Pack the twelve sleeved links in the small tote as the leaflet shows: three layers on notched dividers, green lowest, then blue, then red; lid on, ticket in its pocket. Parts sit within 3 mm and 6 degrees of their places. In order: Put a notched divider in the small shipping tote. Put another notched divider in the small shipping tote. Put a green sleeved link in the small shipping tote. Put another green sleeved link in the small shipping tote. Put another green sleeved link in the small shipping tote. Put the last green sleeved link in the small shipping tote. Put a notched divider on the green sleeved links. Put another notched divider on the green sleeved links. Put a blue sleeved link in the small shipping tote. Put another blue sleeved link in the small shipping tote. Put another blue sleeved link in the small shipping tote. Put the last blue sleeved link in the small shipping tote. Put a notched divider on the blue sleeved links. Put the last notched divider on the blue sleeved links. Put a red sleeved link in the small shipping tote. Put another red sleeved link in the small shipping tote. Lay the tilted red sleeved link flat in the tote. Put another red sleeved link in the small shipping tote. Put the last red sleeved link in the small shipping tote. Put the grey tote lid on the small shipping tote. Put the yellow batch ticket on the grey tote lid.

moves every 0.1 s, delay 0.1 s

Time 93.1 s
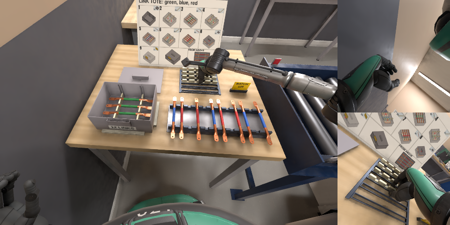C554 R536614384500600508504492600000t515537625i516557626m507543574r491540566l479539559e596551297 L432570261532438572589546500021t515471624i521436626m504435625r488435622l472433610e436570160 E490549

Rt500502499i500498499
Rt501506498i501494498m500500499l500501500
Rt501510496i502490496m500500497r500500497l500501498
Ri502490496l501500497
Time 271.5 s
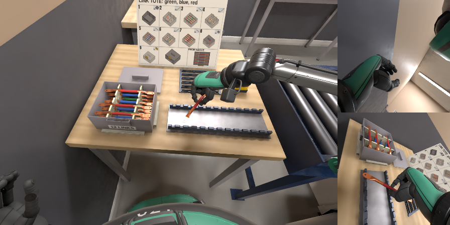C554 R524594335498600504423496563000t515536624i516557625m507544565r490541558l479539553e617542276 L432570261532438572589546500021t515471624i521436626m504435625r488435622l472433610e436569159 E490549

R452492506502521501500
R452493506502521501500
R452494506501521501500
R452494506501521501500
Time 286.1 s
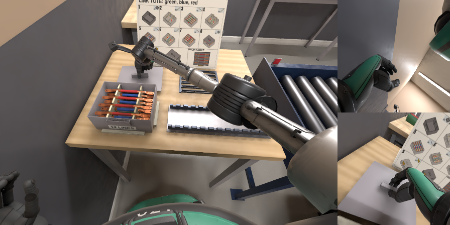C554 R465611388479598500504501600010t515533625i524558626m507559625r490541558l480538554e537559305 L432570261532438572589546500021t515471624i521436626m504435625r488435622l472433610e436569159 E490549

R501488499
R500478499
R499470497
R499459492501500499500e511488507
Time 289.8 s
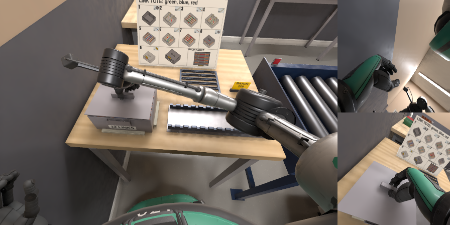C554 R459593338478598501509501600009t515533625i524558626m507558625r490541558l480538554e550568304 L432570261532438572589546500021t515471624i521436626m504435625r488435622l472433610e436569160 E490549

hold
hold
hold
R501498501
R501495501
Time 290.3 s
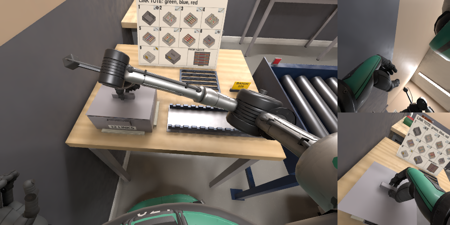C554 R460592338478598501509501600010t515533625i524558626m507559625r490541558l480538554e550567304 L432570261532438572589546500021t515471624i521436626m504435625r488435622l472433610e436569160 E490549

R500492501
R499490499
R500489499
R501487500
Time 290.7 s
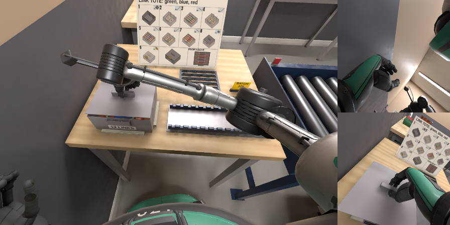C554 R459591337478598501510501599010t515533625i524558626m507559625r490541558l480538554e548568301 L430572260533438571589546499021t515471624i521436626m504435625r488435622l472433610e433571158 E490549

R505483504501500500500
R508480507503499499500
R512492509504499498500e511493504
R511506508505499498500
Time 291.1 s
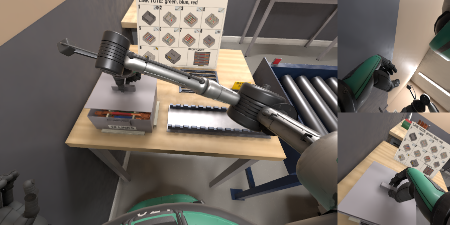C554 R462584341479598504508497600010t515533625i524558626m507559625r490541558l480538554e551564305 L432570261532438572589546500021t515471624i521436626m504435625r488435622l472433610e436569159 E490549

R508513506
R503510503
R501505501
hold
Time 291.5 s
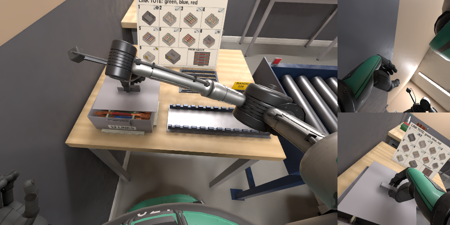C554 R464588342480598507508495600010t515533625i524558626m507559625r490541558l480538554e554565305 L432570261532438572589546500021t515471624i521436626m504435625r488435622l472433610e436569159 E490549

hold
R496501496500501499500
R492504492499502498500
R489506491
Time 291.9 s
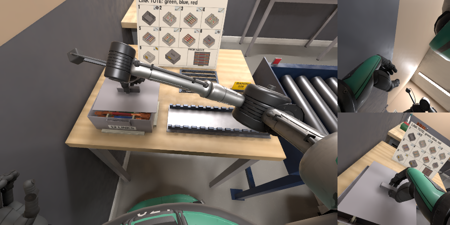C554 R463589341482598507509495599010t515533625i524558626m507559625r490541558l480538554e552565305 L432570261532438572589546500021t515471624i521436626m504435625r488435622l472433610e436569159 E490549

R491507492
R492505493
R493503493
R494501495
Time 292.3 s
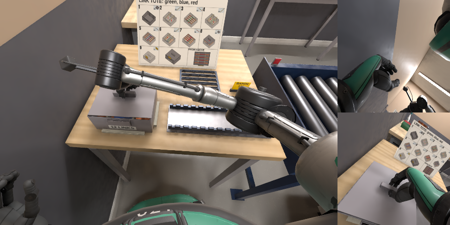C554 R460591338482598506509495599010t515533625i524558626m507559625r490541558l480538554e549566304 L432570261532438572589546500021t515471624i521436626m504435625r488435622l472433610e436569159 E490549

R496502497
R499502499499500501500
R500503500498500502500
R502504501497500502500
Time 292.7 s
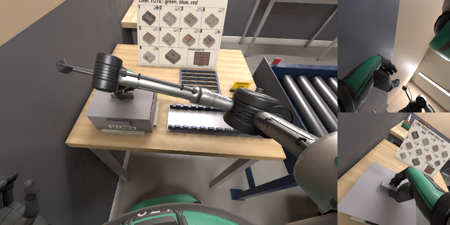C554 R459592337481598505509497599009t515534624i524558626m507559625r490541558l480538554e548567303 L432570261532438572589546500021t515471624i521436626m504435625r488435622l472433610e436569159 E490549

R503505502497500502500
R503506502
R503506502
hold
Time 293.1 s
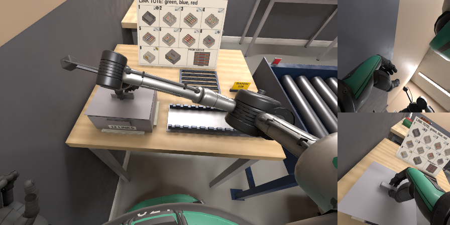C554 R459592338479598503509499600009t515533625i524557626m507558625r490541558l480538554e549568303 L432570261532438572589546500021t515471624i521436626m504435625r488435622l472433610e436570160 E490549

hold
hold
hold
R501499500
R501495501
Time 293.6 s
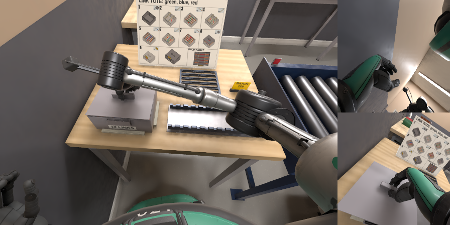C554 R459593338479598503509499600009t515533625i524558626m507558625r490541558l480538554e550568303 L432570261532438572589546500021t515471624i521436626m504435625r488435622l472433610e436569160 E490549

R500493501
R500491500
R500490499
R501487500501500500500e501493504
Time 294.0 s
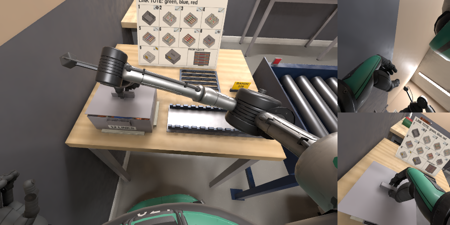C554 R460590338479598503509499600010t515533625i524558626m507559625r490541558l480538554e549567303 L432570261532438572589546500021t515471624i521436626m504435625r488435622l472433610e436569159 E490549

R504482504502499500500e503490506
R509480507504499499500
R512492509504499498500
R512506509504499498500
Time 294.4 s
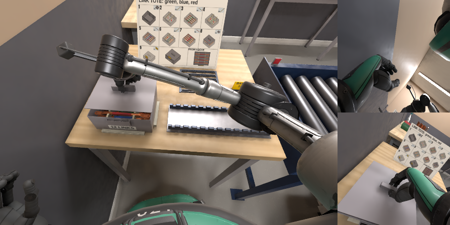C554 R461585339480598506510496599010t515533625i524558626m507559625r490541558l480538554e549566303 L430572260533438571589546499021t515471624i521436626m504435625r488435622l472433610e433571158 E490549

R508513506
R503510503
R500505500501499500500
hold
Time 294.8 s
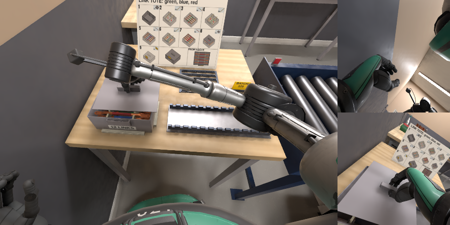C554 R464590341481598509509493599010t515533625i524558626m507559625r490541558l480538554e553566302 L430572260533438571589546499021t515471624i521436626m504435625r488435622l472433610e433571158 E490549

hold
hold
R496501497499502498500
R492502494499503497500
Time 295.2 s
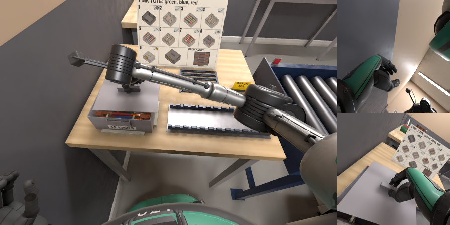C554 R464589342482598509508493599010t515533625i524558626m507559625r490541558l480538554e553565305 L432570261532438572589546500021t515471624i521436626m504435625r488435622l472433610e436569159 E490549

R489504492
R491506492
R492506492
R493503493499500500500
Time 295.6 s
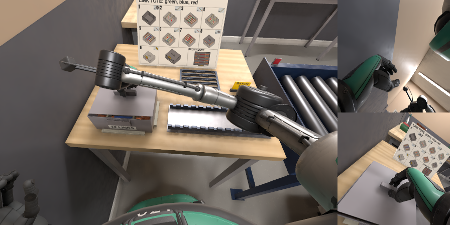C554 R460593337484598509511493599010t515533625i524558626m507559625r490541558l480538554e548568302 L430572260533438571589546499021t515471624i521436626m504435625r488435622l472433610e433571158 E490549

R494501495
R497501497
R499503499499500501500
R500504500498500502500
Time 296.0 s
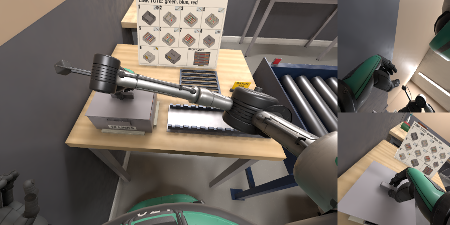C554 R458593336484598508511494599010t515534625i524558626m507559625r490541558l480538554e546568301 L430572260533438571589546499021t515471624i521436626m504435625r488435622l472433610e433571158 E490549

R502504501498500502500
R503505502498500502500
R503505503498500501500
R503505502
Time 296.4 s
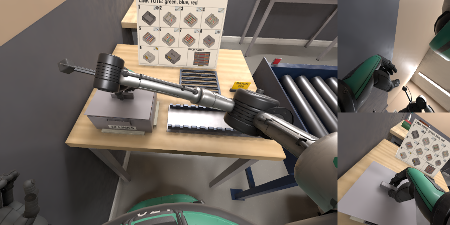C554 R459592338481598505509497600009t515534624i524558626m507559625r490541558l480538554e549567304 L432570261532438572589546500021t515471624i521436626m504435625r488435622l472433610e436569160 E490549

hold
R501503501
hold
hold
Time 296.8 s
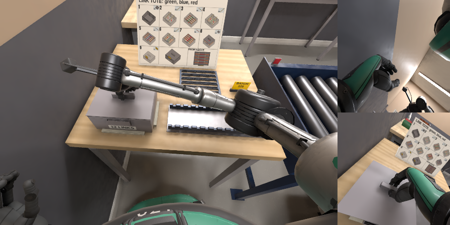C554 R460593338481598504509497600010t515534625i524558626m507559625r490541558l480538554e549567303 L432570261532438572589546500021t515471624i521436626m504435625r488435622l472433610e436569160 E490549

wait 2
R500500501500501500500
R500501501500502499500
R500501501500502499500
hold
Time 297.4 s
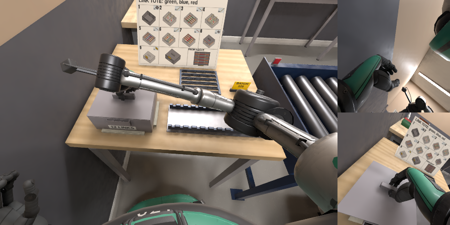C554 R460593338482598505511497599009t515533625i524558626m507559625r490541558l480538554e548567303 L432570261532438572589546500021t515471624i521436626m504435625r488435622l472433610e436569159 E490549

R500502500500500499500
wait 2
Rt501508498i499496499m500497499l500500501
Rt500503500i500499500m500499500l500500501
Rt500499500i500501500m500501500l501500500
Rt500499500i500501500m500501500l501500500
